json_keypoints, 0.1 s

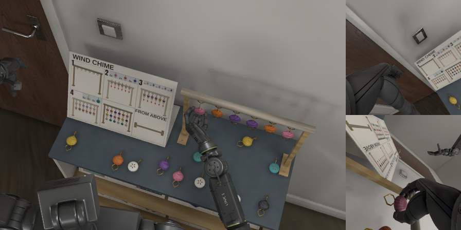R 552 -244 1035, 100 -8 1, 7 96 28, 33, tips 12 16 105, 20 62 105, 5 62 105, -9 36 47, -18 35 42. L 477 308 1237, 0 0 -100, -100 0 0, 81, tips 13 10 103, 18 -89 104, 3 -90 105, -11 -90 102, -24 -88 86. Base. Camera -169 -264 2455, 44 7 -90, 15 -99 0
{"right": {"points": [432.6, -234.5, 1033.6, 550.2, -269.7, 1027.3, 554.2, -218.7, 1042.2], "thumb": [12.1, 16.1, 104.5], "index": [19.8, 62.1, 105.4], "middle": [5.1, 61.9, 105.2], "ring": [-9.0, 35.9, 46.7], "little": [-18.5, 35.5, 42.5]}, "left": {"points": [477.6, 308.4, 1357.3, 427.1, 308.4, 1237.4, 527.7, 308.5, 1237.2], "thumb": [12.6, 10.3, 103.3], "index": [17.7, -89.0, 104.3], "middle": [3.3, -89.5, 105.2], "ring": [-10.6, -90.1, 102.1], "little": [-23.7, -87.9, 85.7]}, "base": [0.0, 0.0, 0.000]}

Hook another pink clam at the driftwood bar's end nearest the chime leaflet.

{"right": {"points": [445.3, -234.9, 1032.0, 563.5, -263.1, 1027.8, 566.4, -226.2, 1038.9], "thumb": [12.9, 31.2, 101.6], "index": [18.9, 54.3, 103.3], "middle": [4.9, 53.8, 103.0], "ring": [-9.2, 36.1, 46.5], "little": [-18.1, 35.5, 42.4]}, "left": {"points": [477.8, 308.6, 1357.2, 427.2, 308.5, 1237.3, 527.8, 308.6, 1237.1]}, "base": [-0.1, 0.0, 0.000]}
